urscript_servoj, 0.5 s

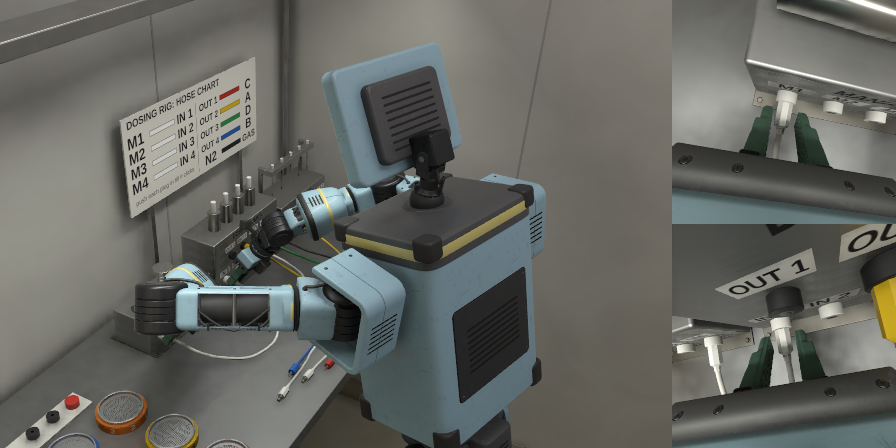R joints 95 5 -104 67 66 -44 61, 605 67 51, 44 34 -83, 30 -93 -22, 27. L joints 109 53 -124 108 -132 57 -88, 521 327 49, 48 14 -86, 30 -95 1, 27. Torso joints 488. Base. Camera -715 1054 1218, 60 -62 -51, -70 -71 4
servoj([1.6541, 0.0899, -1.8093, 1.1699, 1.1508, -0.7628, 1.0616]) # right
rq_move(192) # right
servoj([1.9099, 0.9270, -2.1582, 1.8936, -2.3071, 0.9892, -1.5294]) # left
rq_move(192) # left
set_torso([0.488])
set_base([0.000, 0.000, 0.0000])

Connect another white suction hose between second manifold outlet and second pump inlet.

servoj([1.7168, 0.1735, -1.7928, 1.3413, 1.1257, -0.8265, 1.1381]) # right
servoj([1.9824, 0.9538, -2.1747, 1.9967, -2.2871, 1.0687, -1.4800]) # left
set_torso([0.487])
